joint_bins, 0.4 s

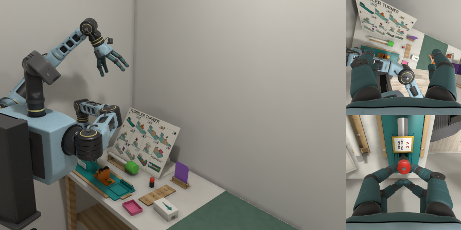R joints 93 -14 -100 58 98 -82 -91, 456 136 923, 0 0 -100, -95 31 0, 19, tips 19 -17 130, 19 19 131, -19 6 127, -19 -5 126. L joints 127 1 -61 55 -83 104 -24, 455 -67 1368, 35 -36 -87, -7 -93 36, 112, tips 19 66 131, 19 -66 131, -19 -66 131, -19 66 131. Torso joints 687. Base. Camera -724 -929 1697, 85 39 -35, 44 -90 7

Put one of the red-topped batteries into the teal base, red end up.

128 130 128 130 128 128 128 11 128 128 128 128 128 128 128 128 128 128 128 128 128 128 128 128 128 128 128 255 128 128 128 128 128 128 128 128 128 128 128 128 128 128 128 128
